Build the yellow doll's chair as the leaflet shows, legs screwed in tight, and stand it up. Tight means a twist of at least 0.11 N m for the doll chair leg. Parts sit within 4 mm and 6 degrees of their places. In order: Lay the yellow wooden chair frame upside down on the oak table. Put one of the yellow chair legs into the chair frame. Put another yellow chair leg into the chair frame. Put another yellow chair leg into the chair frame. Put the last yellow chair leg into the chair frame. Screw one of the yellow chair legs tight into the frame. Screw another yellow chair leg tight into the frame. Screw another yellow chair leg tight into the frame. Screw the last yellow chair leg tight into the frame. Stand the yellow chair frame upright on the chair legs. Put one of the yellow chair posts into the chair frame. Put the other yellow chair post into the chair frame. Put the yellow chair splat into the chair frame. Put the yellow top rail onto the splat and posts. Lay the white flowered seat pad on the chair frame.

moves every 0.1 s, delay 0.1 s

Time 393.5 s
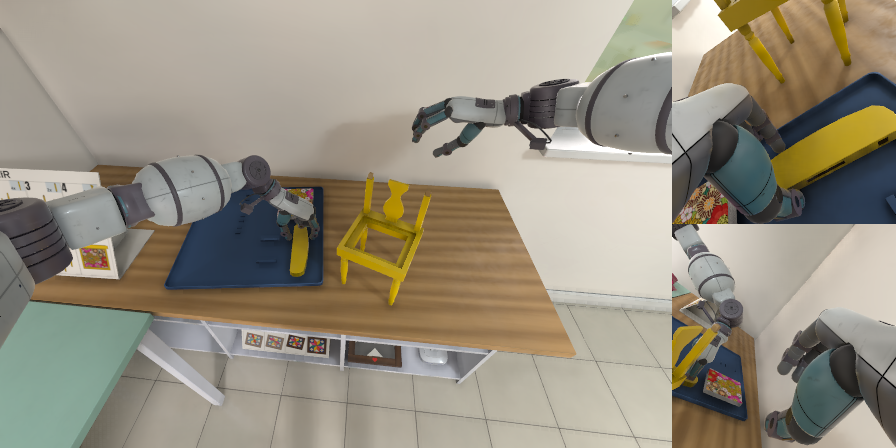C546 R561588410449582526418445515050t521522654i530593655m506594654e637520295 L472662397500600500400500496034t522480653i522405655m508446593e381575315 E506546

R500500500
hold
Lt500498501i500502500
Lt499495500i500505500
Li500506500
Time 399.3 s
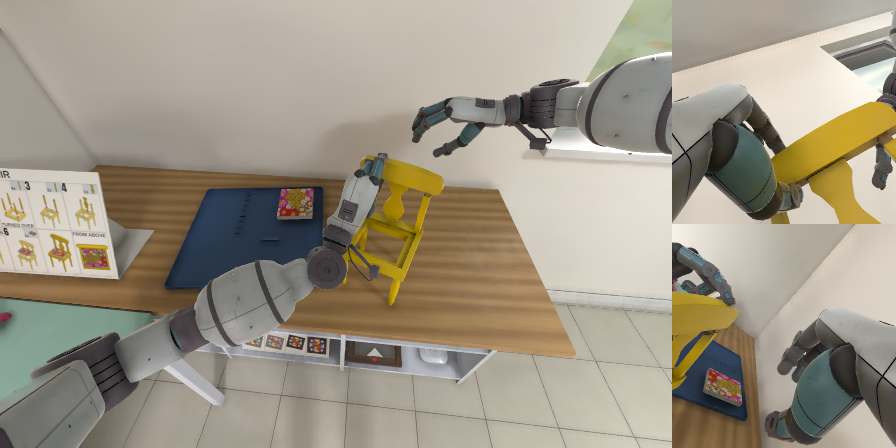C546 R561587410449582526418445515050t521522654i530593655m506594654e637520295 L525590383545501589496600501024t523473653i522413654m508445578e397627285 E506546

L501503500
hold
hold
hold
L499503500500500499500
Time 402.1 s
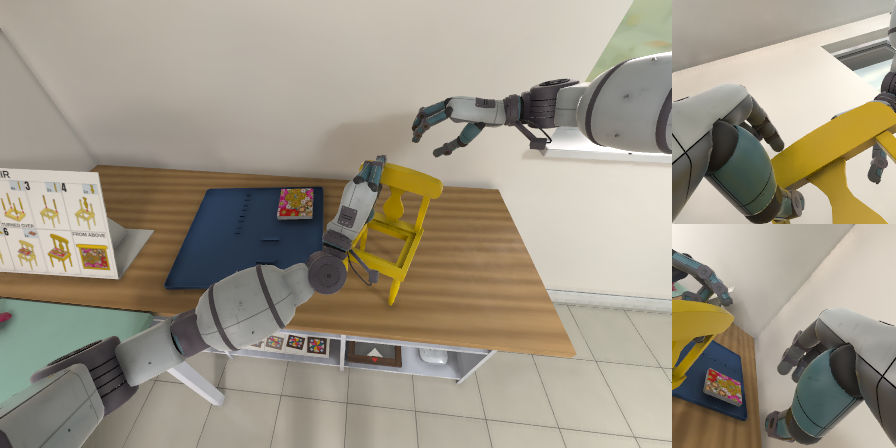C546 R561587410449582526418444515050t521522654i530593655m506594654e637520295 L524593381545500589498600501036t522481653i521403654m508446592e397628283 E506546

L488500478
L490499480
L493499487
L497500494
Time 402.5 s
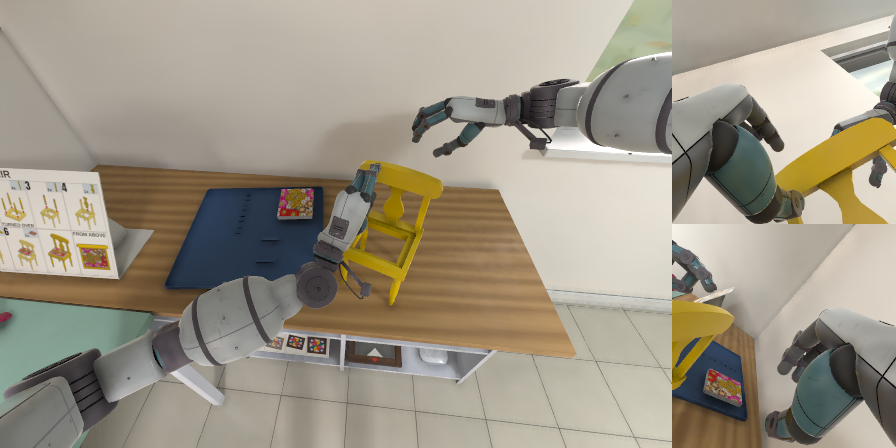C546 R561587410449582526418444515050t521522654i530593655m506594654e638520295 L520593374545501589497600501036t522481653i521403654m508446592e392628278 E506546

hold
hold
hold
hold
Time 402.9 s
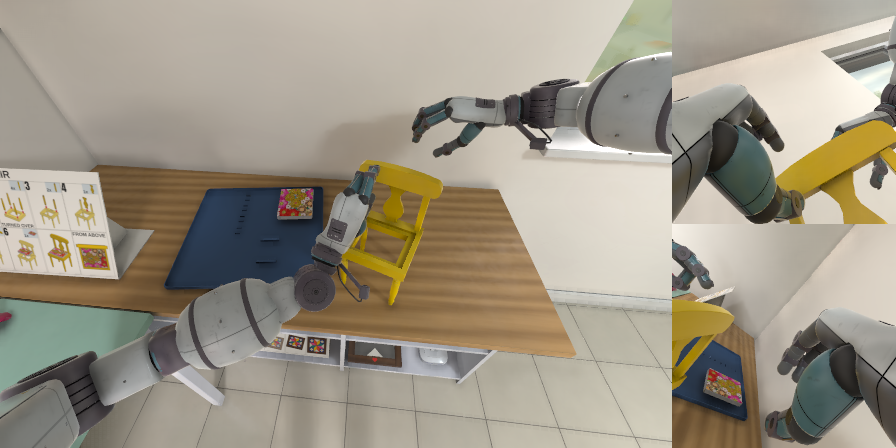C546 R561587410449582526418444515050t521522654i530593655m506594654e637520295 L520593372545501589497600501036t522481653i521403654m508446592e390628277 E506546

Lt499507501i500490499m500498506
Lt499526500i502468494m498485527
Lt497547491i506449484m497444546
Lt500552479i508454481m497412535
Lt501536481m499418513
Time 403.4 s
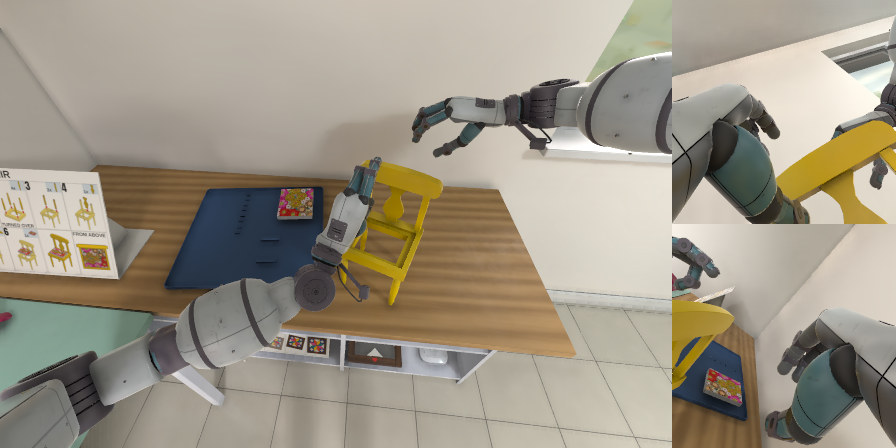C546 R561587410449582526418444515050t521522654i530593655m506594654e637520295 L520593372546501589497600501084t520506653i523372648m506429622e390628277 E506546

Lt500519486i504485490m501452495
Lt501511491m501477492
Lt501503496m500489495
Lt501502497
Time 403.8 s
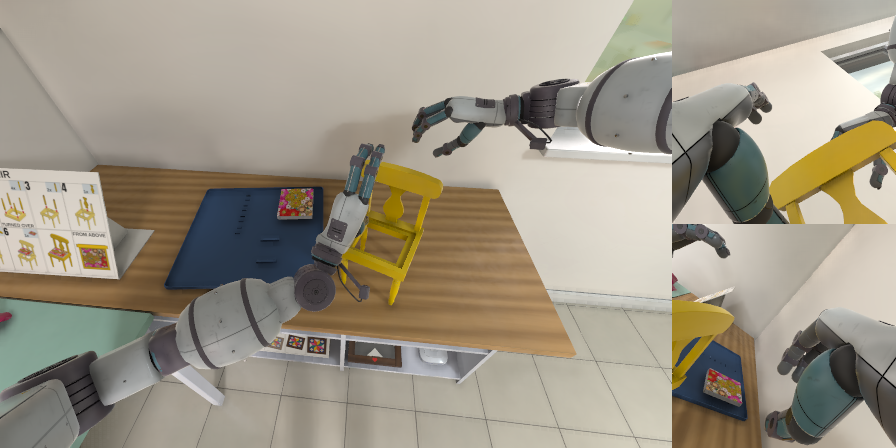C546 R561587410449582526418444515050t521522654i530593655m506594654e637520295 L520593372546501589497600501119t520543633i530342632m506347635e390628277 E506546

Lt500501498
Lm500499499
R500501500 L499500501t500498501i500502502m500502502
R502505498498502500500 L494501504499501500500t500494504i500506505m500505505e492493503
R504510495496506500500e509505492 L486502509497503501500t500492508i500509508m500509508
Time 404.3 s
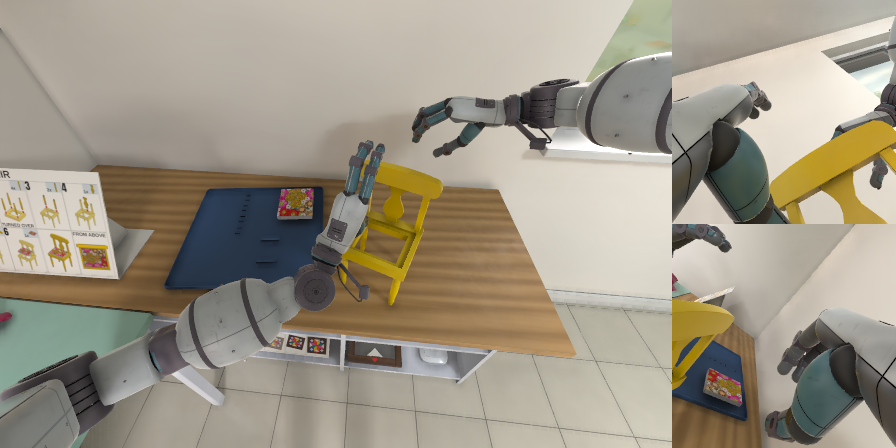C546 R561588410449582526418444515050t521522654i530593655m506594654e637520295 L520593373546501589497600501119t521544630i530341631m505340632e390628277 E506546

R508518489493511501500e518509482 L473503518493505502500t500490510i500505505m500505505
R511525483490515502500e522508476 L462505525490506502500t500496505i500505504m500505504
R513528477489519502500 L456505530489507503500t500497503i500504504m500504504
R512529473490520501500 L453505532489507503500t500498501
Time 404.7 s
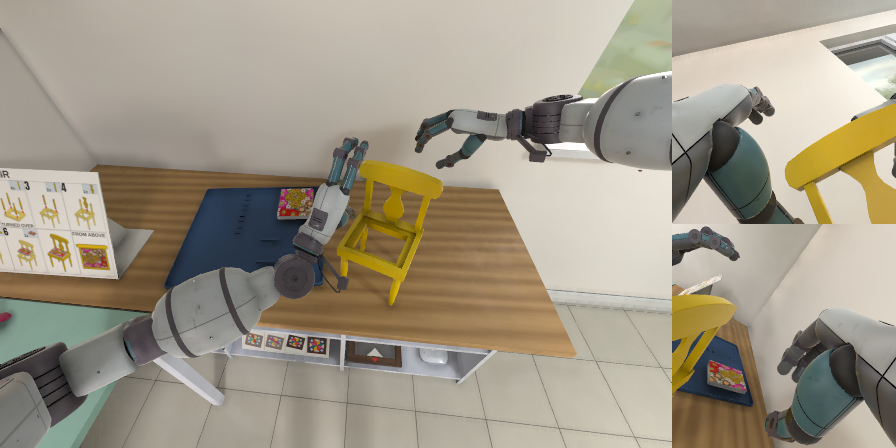C546 R564595406452584525422446532050t521522654i530593655m506594654e643523289 L510595379551509586495600492119t521535640i530348638m506348639e380619278 E506546

R511530470491521500500 L452506532489507502500i499500500m501500500
R510529467492521500500 L453506532488507502500t500497501i500504501m500502500e467462501
R508527464494521499500 L453505533488506503500t500502498i500501500m500501500e470460503
R505525462496522498500 L453506533488506503500t500501499m499500500e474461504
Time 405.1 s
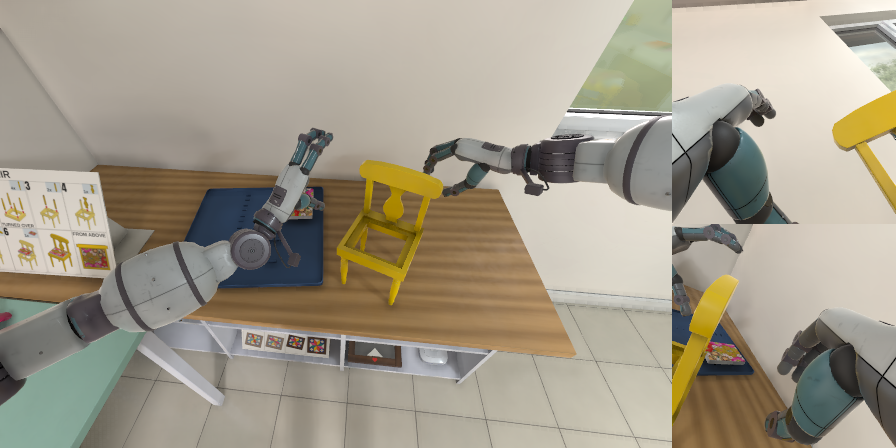C546 R569608394459587527437452561050t521522654i530593655m506594654e653524276 L490598392559524577490597477119t522532641i530352641m506351641e365604278 E506546

R502523460498522497500 L455506532489507503500t500496502i500504502m500502501e479462505
R500522459500521496500 L456506531489507502500t501500500i500499500m500500501e482460508
R499516462502519496500e517539461 L458505530489506502500i500499500e485459511
R499515464504518497500e511534468 L461506528489505502500m500499500e489460513
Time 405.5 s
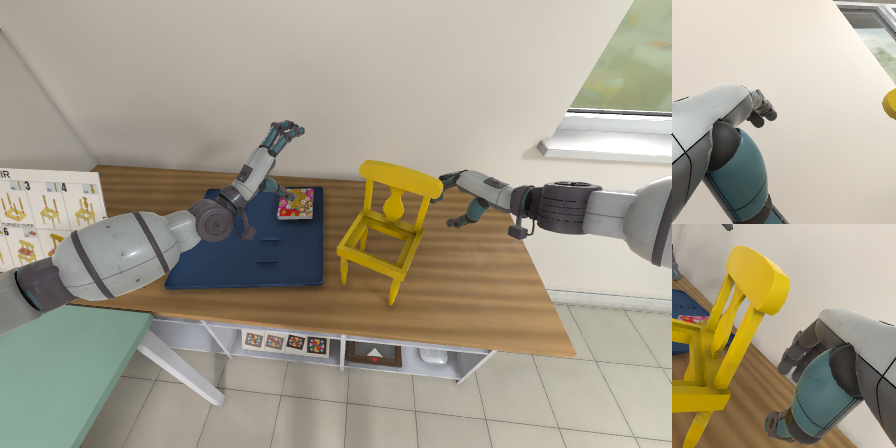C546 R571618379472590534458456580050t521522654i530593655m506594654e663535259 L472601405566538566484592464119t521530642i530355642m506353642e355587281 E506546

R498512465506518497500 L465507527489503503500
R496511464507519497500 L471510526487501505500
R496509468506516498500 L481514521487498506500
R497505481504510499500 L492510513490496505500
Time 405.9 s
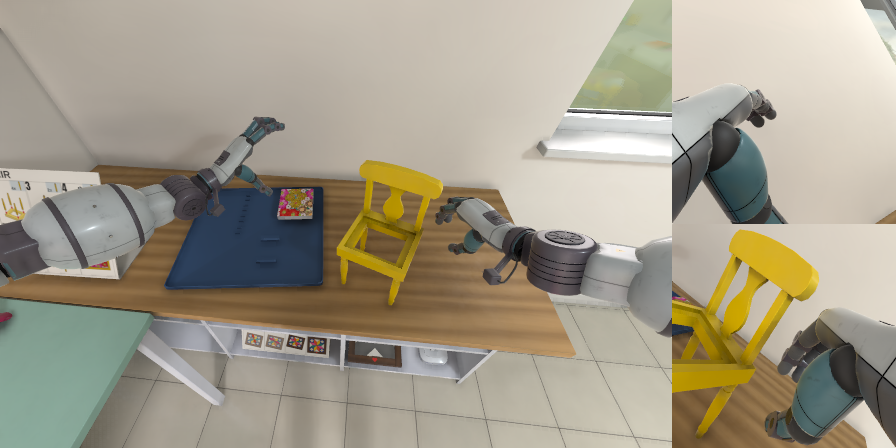C546 R571623364487588546479452585050t521522654i530593655m506594654e667548247 L457605416567550555477584450119t521532641i530353642m506352643e352572286 E506546

R499503492502504499500 L500510506492496505500
R499503497501502499500 L503508504494496504500
R500502497 L503507504494495504500
R499502496501502499500 L506508504494496504500
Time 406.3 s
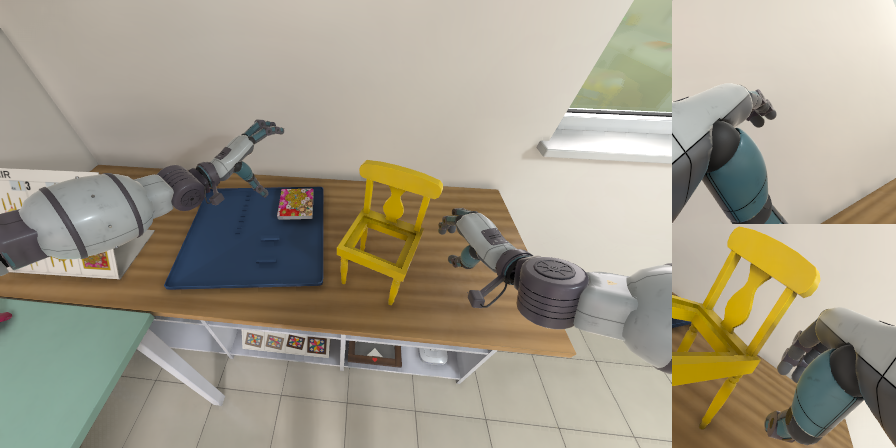C546 R570625358493586551487449585050t521522654i530593655m506594654e667552246 L455610420561561551475576439119t521532641i530353642m506352643e353572287 E506546

R499501496 L505508504495496504500
R499501497500502500500 L505509505494496505500e522558488
R500501499500501500500 L502514504492494506500e529565486
L501514506491492506500e531554492
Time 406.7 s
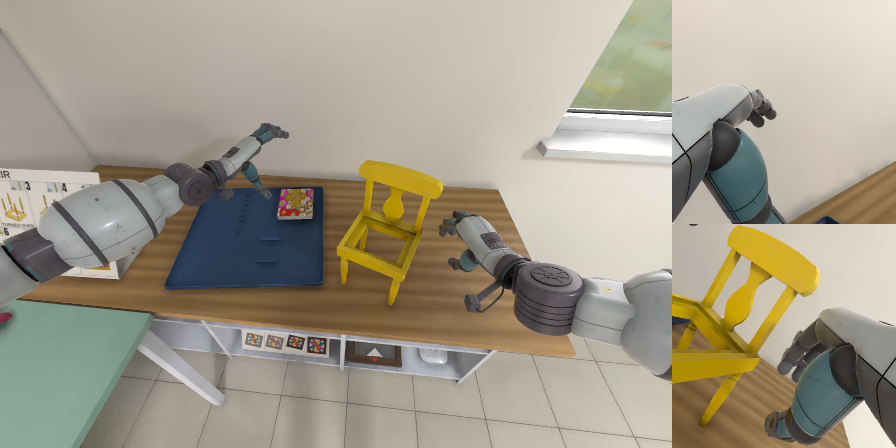C546 R570625357494586552489448585050t521522654i530593655m506594654e667553246 L457614422554569548474568431119t521532641i530353642m506352643e358588284 E506546

L501515507491491506500e528538499
L506517509489490508500e529529508
R500500500e500497501 L509523512485488511500e536525517
L512527515482485513500e541518526
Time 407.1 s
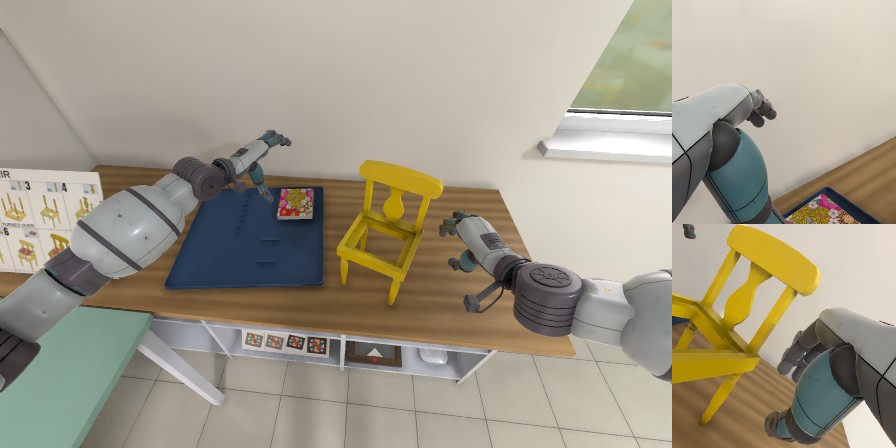C546 R570625357495585552489448585050t521522654i530593655m506594654e667553246 L458621424542580542477554419119t521532641i530353642m506351643e370605284 E506546

L513528517481484514500e543509533
L513530516480484515500
L513530516480485515500
L512530514482486514500
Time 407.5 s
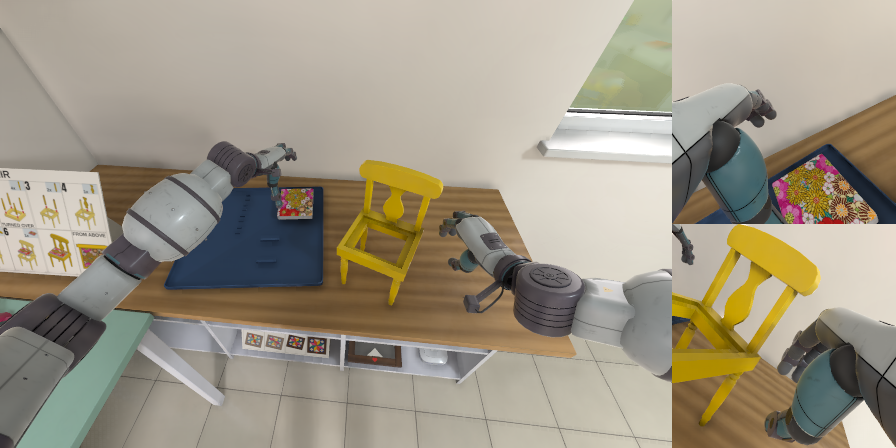C546 R570625357495585552489448585050t521522654i530593655m506594654e667552247 L461634429519595523488526404119t521532641i530353642m506351643e387610296 E506546

L510531512486489512500
L507528509490492509500
L504521505
L502513502499498503500
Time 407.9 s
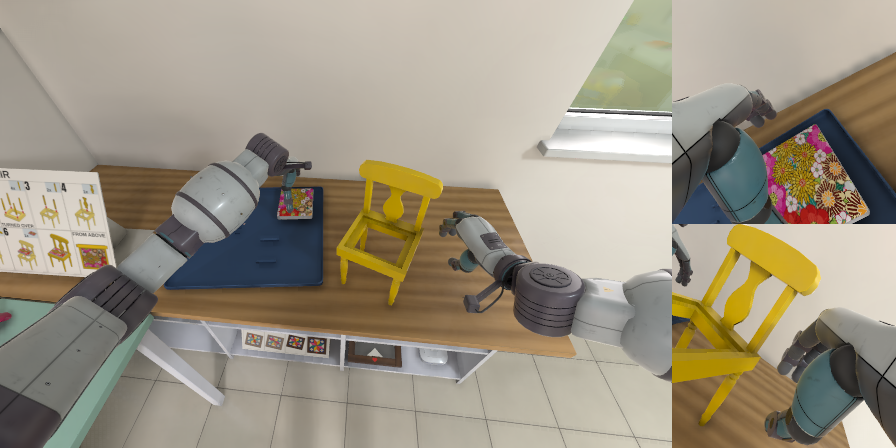C546 R570625357495585552489448585050t521522654i530593655m506594654e666552246 L464648433502600503502503400119t521532641i530353642m506351643e403609308 E506546

hold
L500500501
hold
hold
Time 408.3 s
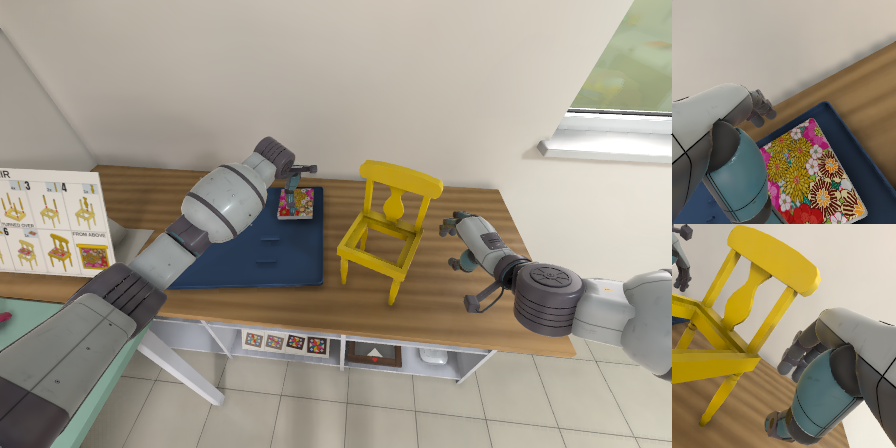C546 R570625357495585552489448585050t521522654i530593655m506594654e667552247 L465651434500600502504502400119t521532641i530353642m506351643e406609309 E506546

L500502500
L500505500
L500510500500500499500
L501514501
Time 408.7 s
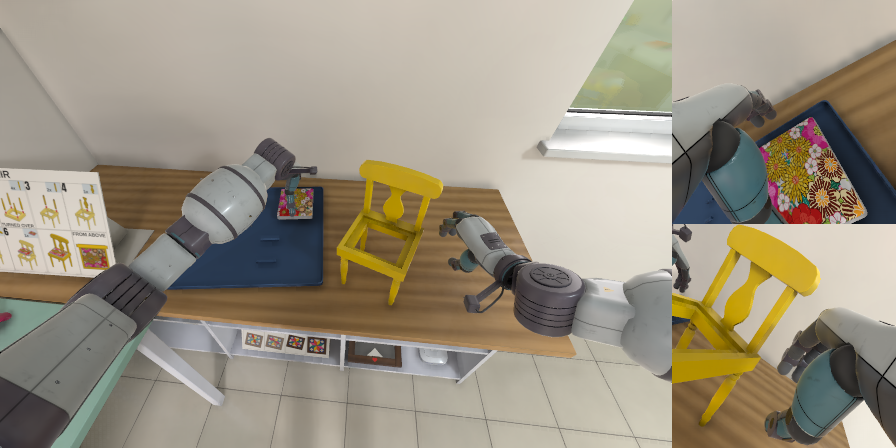C546 R570625357495585552489448585050t521522654i530593655m506594654e667552247 L465652434500600502504502400119t521532641i530353642m506351643e406609309 E506546

L501516501
L501514501501501500500
L501511500
L500507500
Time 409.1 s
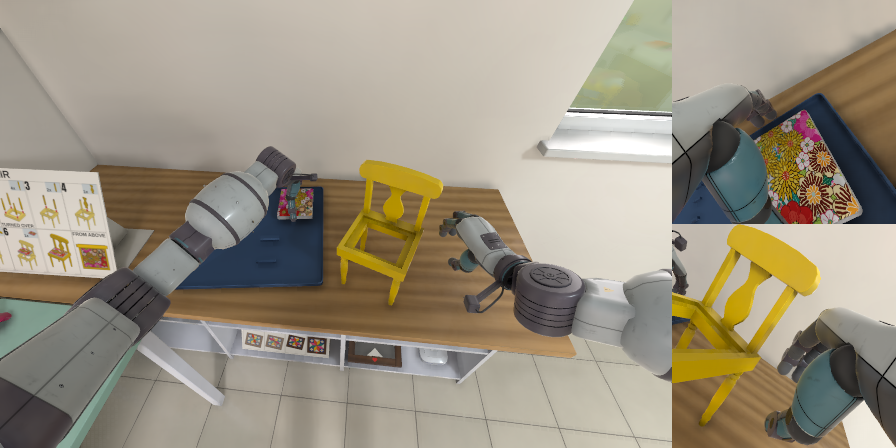C546 R570625357495585552489448585050t521522654i530593655m506594654e667552246 L465658434500600502503502400119t521532641i530353642m506351643e407611308 E506546

L500503500
hold
Lt500498501i500502501m500502501
Lt500495503i500505504m500505504
hold
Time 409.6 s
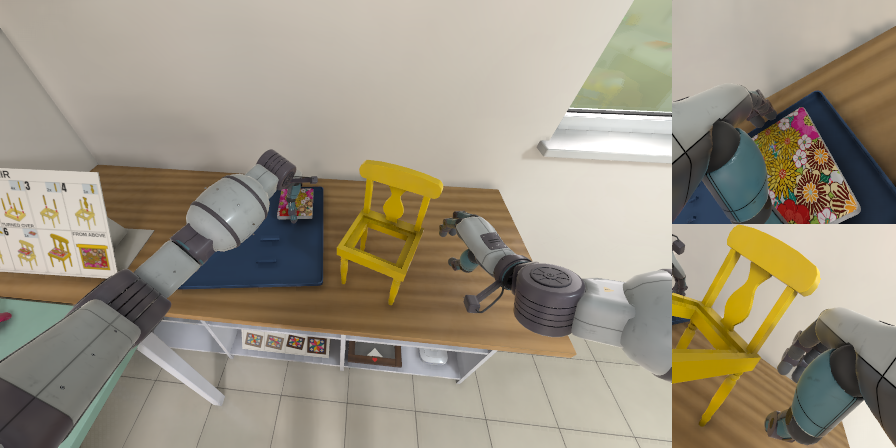C546 R570625357495585552489448585050t521522654i530593655m506594654e667552247 L465660434500600503503503400119t521532641i530353642m506352643e407612307 E506546

Li500504504m500505504
Li500505504m500505504
Lt501499501i500506504m500505504
Lt501498501i500508504m500506503
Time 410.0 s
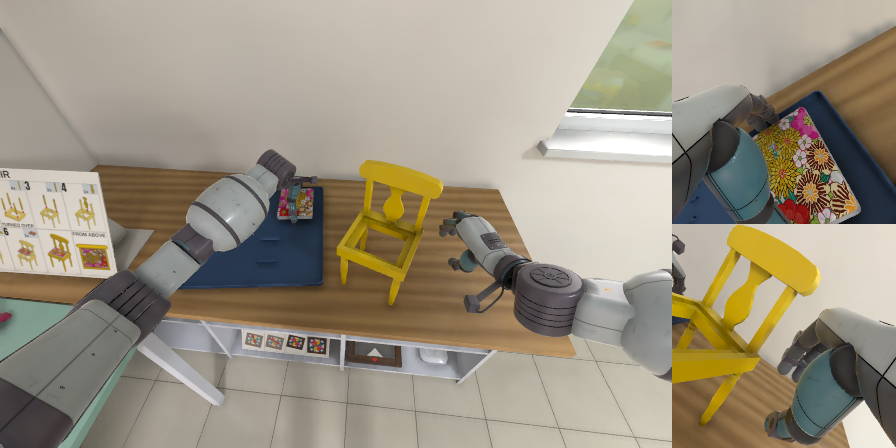C546 R570625357495585552489448585050t521522654i530593655m506594654e667552247 L465660434500600503503503400119t521527644i530359648m506359649e407612307 E506546

Lt500496502i500508504m500506503
Li500501500m500506503
Lt500501500m500502501
Lt500496501i500505501
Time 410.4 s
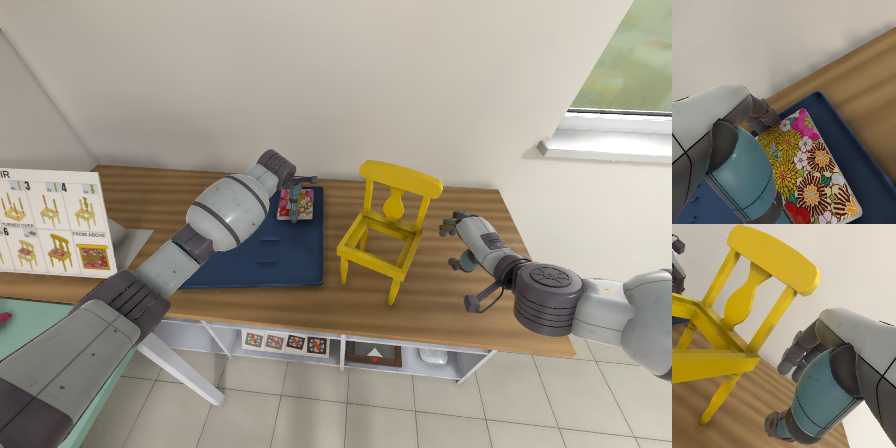C546 R570625357495585552489448585050t521522654i530593655m506594654e667552247 L465660434500600503503503400119t521525645i530363650m506364652e407612307 E506546

Lt500491503i500509504m500503500
Lt500487504i500511504m500504500
Li500512504m500505500
Lm500506501
Lt499491502
Lm500507501
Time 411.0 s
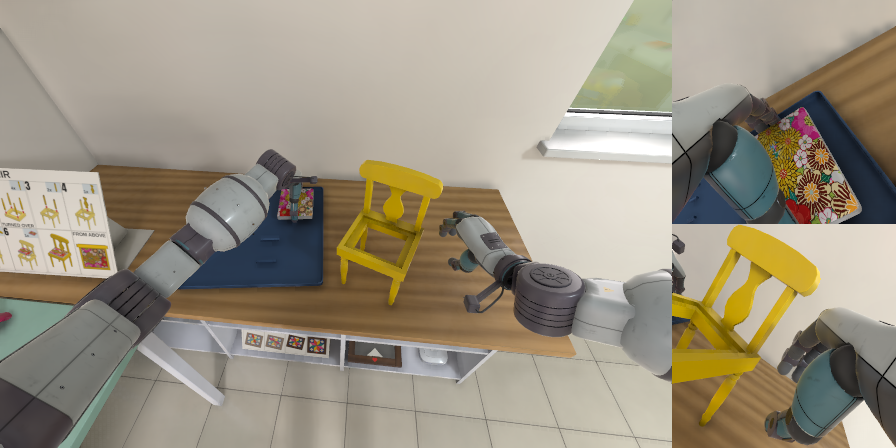C546 R570625357495585552489448585050t521522654i530593655m506594654e667552247 L465660434501600502503502400119t522522647i530363650m506363651e407612307 E506546

L500500500
L500496500
L500490500
L500480499499500501500t498493502i500514505e495491505
L501473496
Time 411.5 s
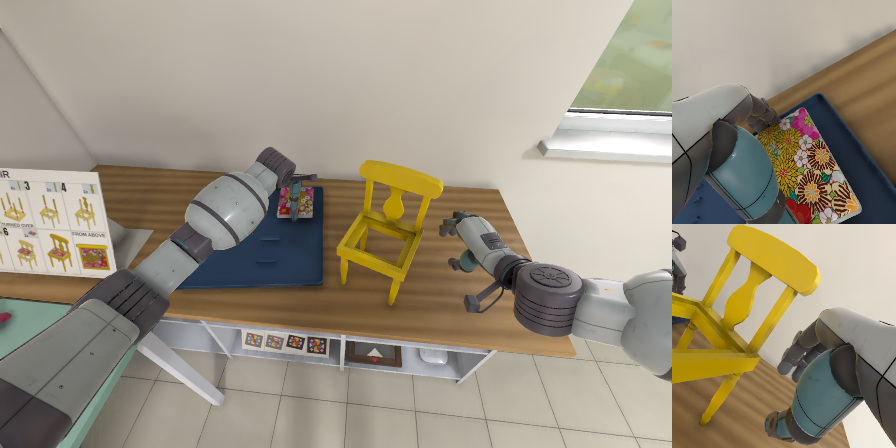C546 R570625357495585552489448585050t521522654i530593655m506594654e667552246 L465657434500600502503502400119t522522647i530363650m506363651e407612307 E506546

L503469486498498501500
L505473475496495502500
L508473464494493503500
L510474457493492504500
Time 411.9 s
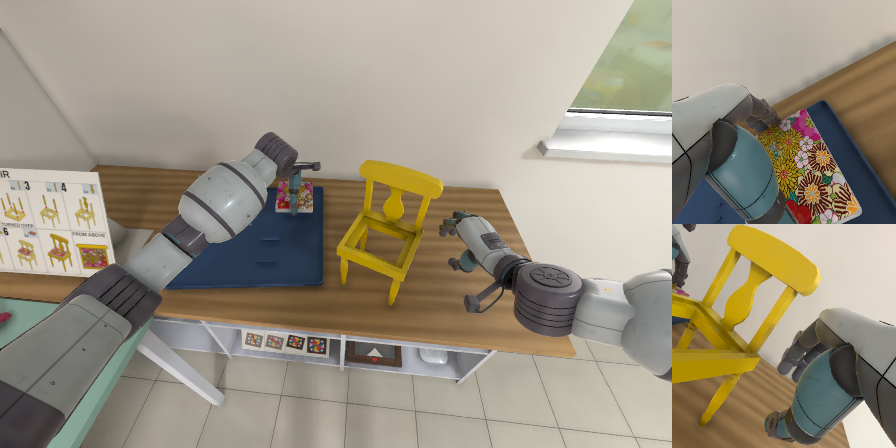C546 R570625357495585552489448585050t521522654i530593655m506594654e667552246 L466645426498600499507499400119t522523647i530363650m506363651e404609308 E506546

L511475453492492504500e497499499
L511476453492492504500e500498502
L511476453491492504500e503498503
L511476452491492505500
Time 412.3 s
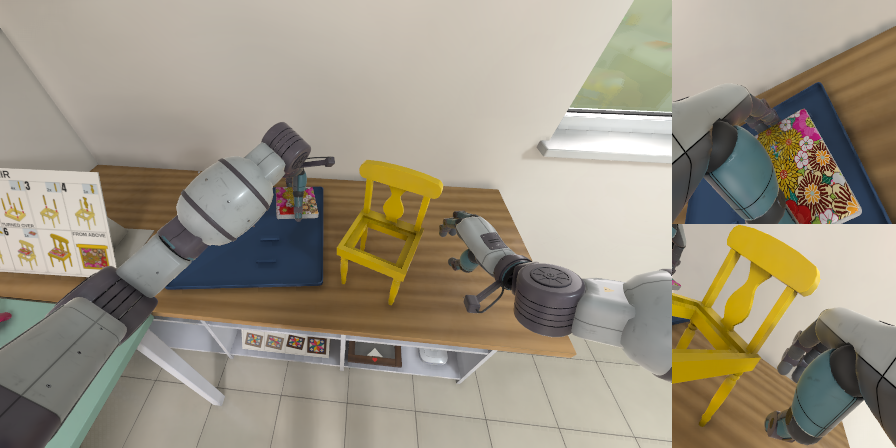C546 R570625357495585552489448585050t521522654i530593655m506594654e667552247 L471634407494599489519491402119t522523647i530363650m506363651e402609307 E506546

L511475453491492505500
L511476454491492505500e508496508
L511479460493493504500e491473517
L509482468494494503500e473446526
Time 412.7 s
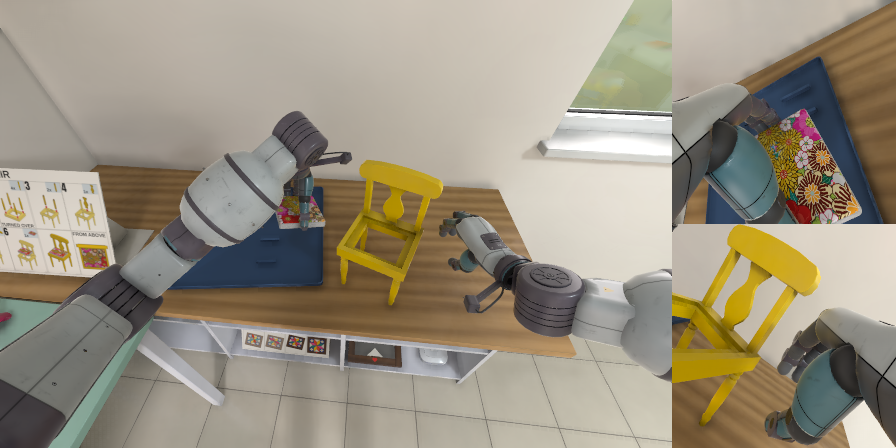C546 R570625357495585552489448585050t521522654i530593655m506594654e667552247 L475625387491597478531482407119t522523647i530363650m506363651e404609308 E506546

L506484472494494503500e470432528
L511486472495492502500e480431528
L520485471497489502500e494432529
L532487475501486501500e511439531
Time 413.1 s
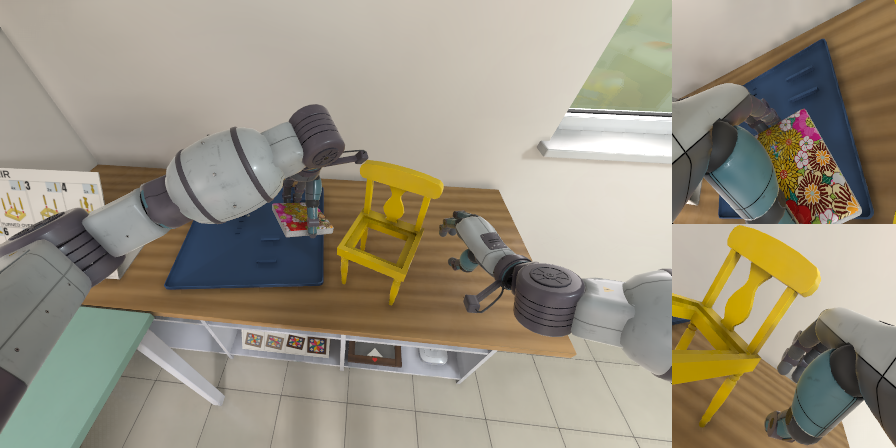C546 R570625357495585552489448585050t521522654i530593655m506594654e667552247 L480619374489596472541479411119t522523647i530363650m506363651e394585319 E506546

L544491483506482501500e529446532
L551496488509480500500t498493501i499514504m501507501e544453532
L554496491511479500500e553455530
L554497492512479500500e560458526
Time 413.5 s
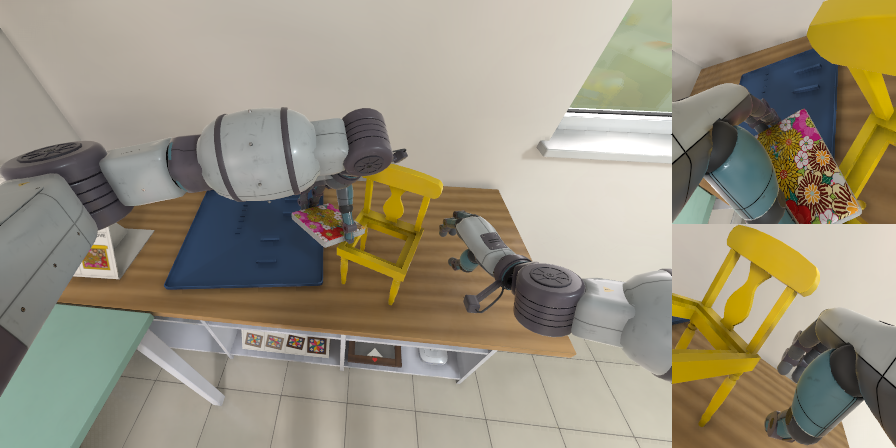C546 R570625357495585552489448585050t521522654i530593655m506594654e667552247 L498616367495598480563488424119t521523646i530364650m506364651e404562332 E506546

L555496491512479500500e565460522
L552498491511480500500e565467516
L547503492510482500500e561477510
L535507495507487500500e547483505
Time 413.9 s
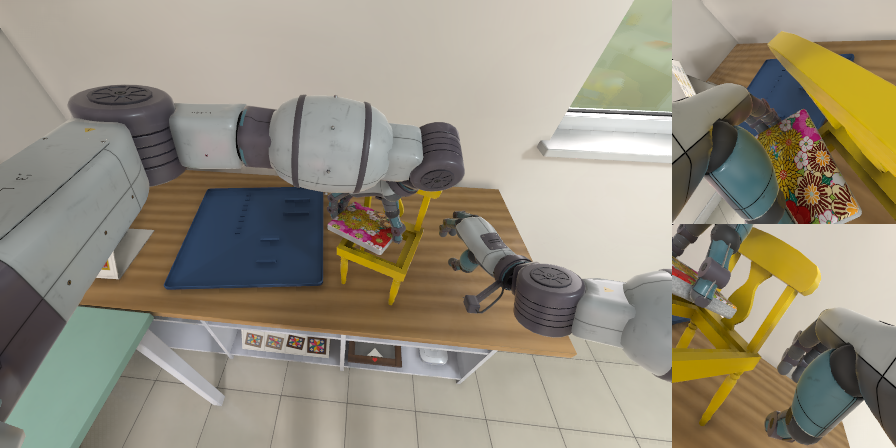C546 R570625356495585552489448585050t521522654i530593655m506594654e666552247 L520615364498600495584499445119t521523646i530364650m506364651e430546341 E506546

L520514497504493500500e531487502
L507516499502497500500e516490501
L501512500e508491500
L500507500t500493502m500506501e503494500
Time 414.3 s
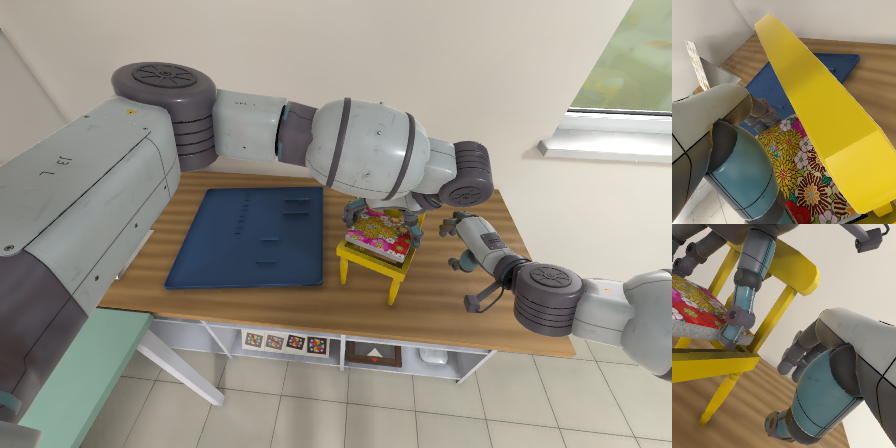C546 R570625357495585552489448585050t521522654i530593655m506594654e667552246 L528621363498600501589502454119t521523646i530364650m506364651e445540342 E506546

hold
hold
hold
hold
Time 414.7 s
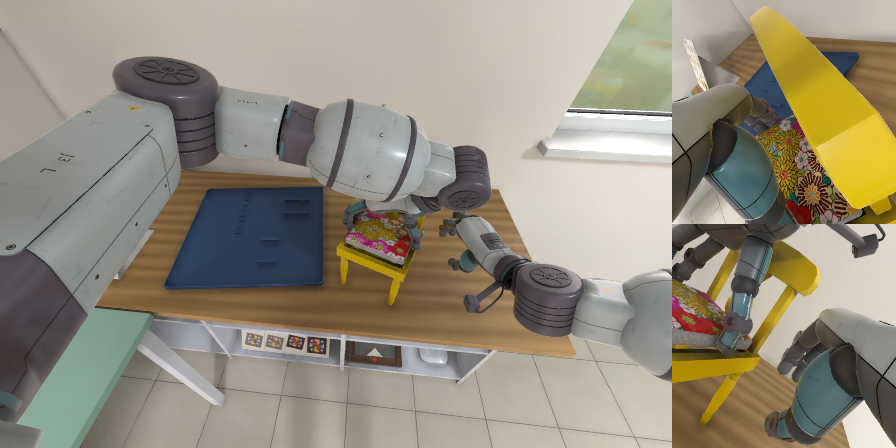C546 R570625357495585552489448585050t521522654i530593655m506594654e666552247 L528622363498600501589502454119t522524646i530364650m506364651e446539343 E506546

L498501500502500498500e497496500
L498503499503500497500e496491500
L498502499e499489500
L500502499501500499500e502490500
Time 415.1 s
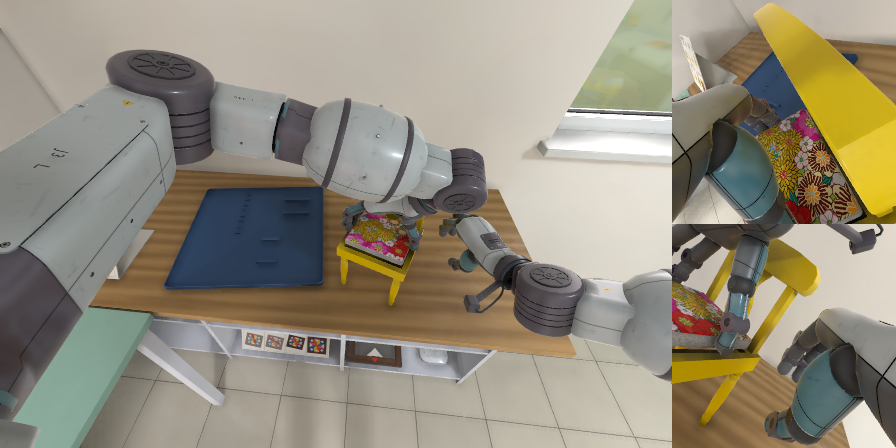C546 R570625357495585552489448585050t521522654i530593655m506594654e667552247 L528623363501600504589501454119t522524646i530364650m506364651e445537342 E506546

Le502494500
L500501500
L499501501
L499502501
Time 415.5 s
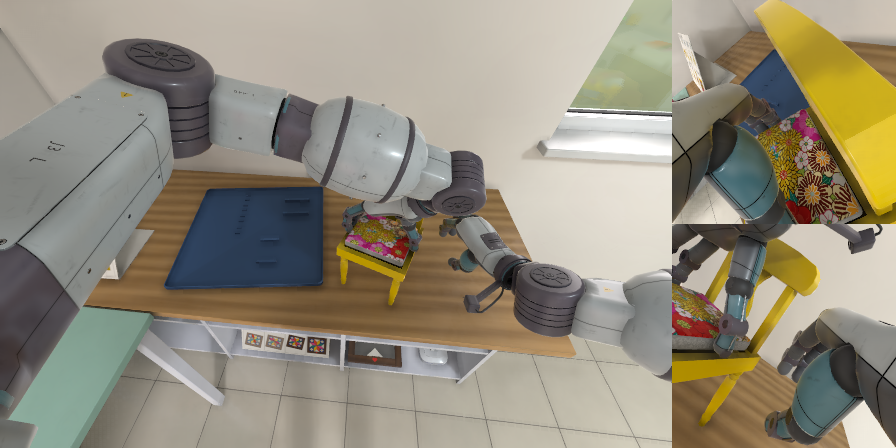C546 R570625357495585552489448585050t521522654i530593655m506594654e666552247 L528624363501600504589501454119t522524646i530364650m506364651e446535343 E506546

L500502500
L500502500
L501502500
hold
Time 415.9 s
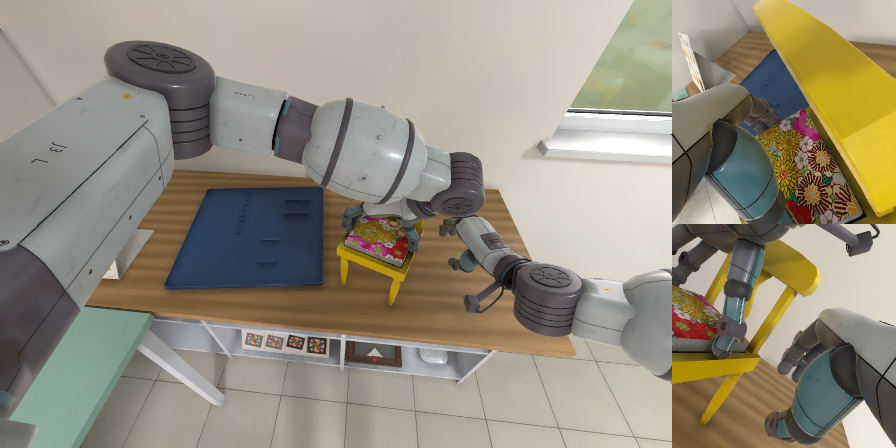C546 R570625357495585552489448585050t521522654i530593655m506594654e667552247 L528624363501600504589501454119t522524646i530364650m506364651e446535343 E506546

hold
L500501500
hold
L500502499
L500503499t497495501i499510503m500505501
Lt500498500i500503501m500502500
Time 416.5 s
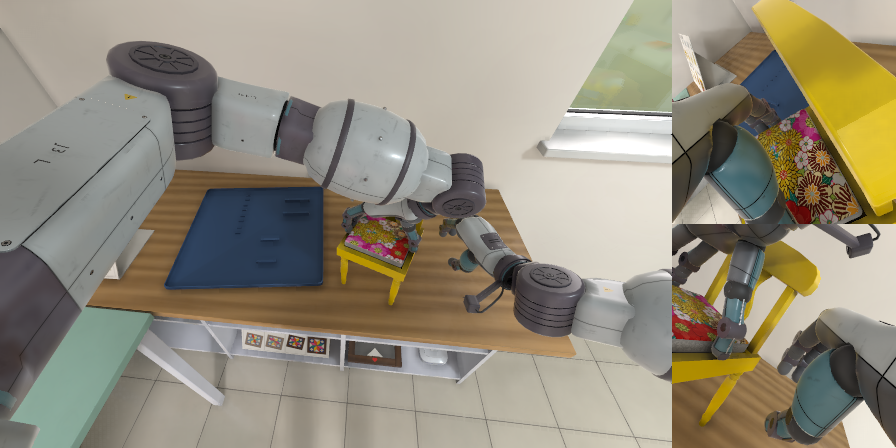C546 R570625357495585552489448585050t521522654i530593655m506594654e667552247 L528625363500600505589502454119t522523646i530364650m506364651e446535343 E506546

Lt500501500i500499500m499500500
Lt501501500m500499500
Lt500501500i500500499m500499500
Lt499501499i500500499m500499499
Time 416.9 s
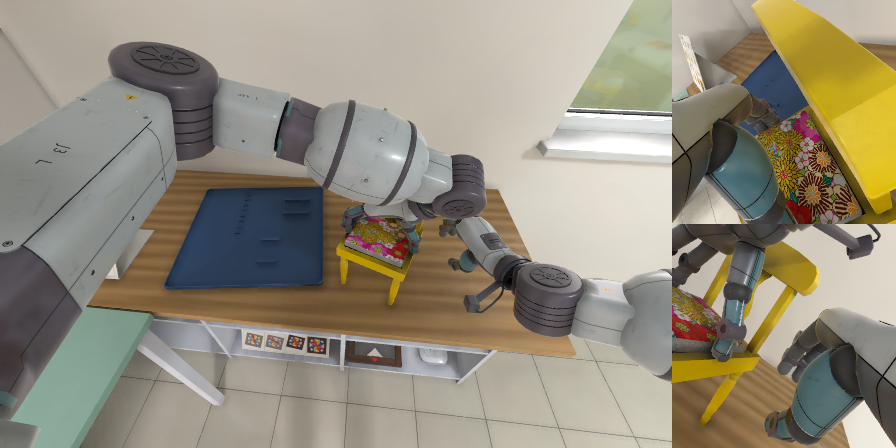C546 R570625357495585552489448585050t521522654i530593655m506594654e667552247 L528625363500600505589502454119t522525646i530362650m506362650e447536343 E506546

Lt500503498i500497498m500497498
Lt500506496i500492494m500491494
Lt498505497i500492494m499490493
Lt500502498i500495496m500495496
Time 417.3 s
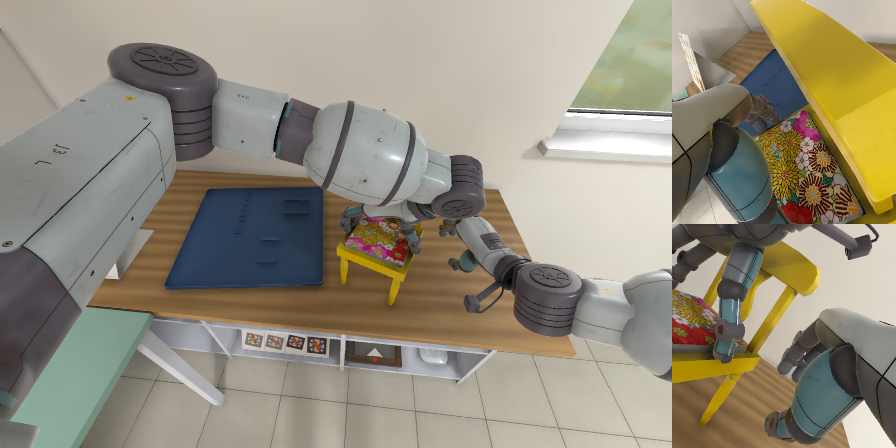C546 R570625357495585552489448585050t521522654i530593655m506594654e667552247 L528625363501600504589501454119t522530643i530358646m506357646e446536343 E506546

Lt500499500m500499500
hold
Lm500501501
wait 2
R506499498500499501500 L500496499
R513498495500498502500 L500490499500500501500
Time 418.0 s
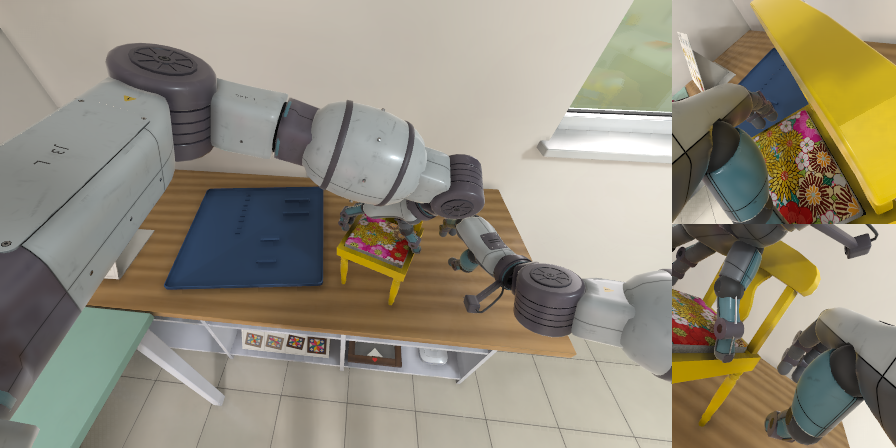C546 R570625357495585552489448585050t521522654i530593655m506594654e667552247 L528625363501600504589501454119t521529642i530355643m506354645e446536343 E506546

R526495488500497503500 L500481498
R535492482500497503500 L499475495500500502500e504473499
R537489477500499501500 L494473487500499505500e510457497
R532487475500501499500 L490474478500498508500e516448494
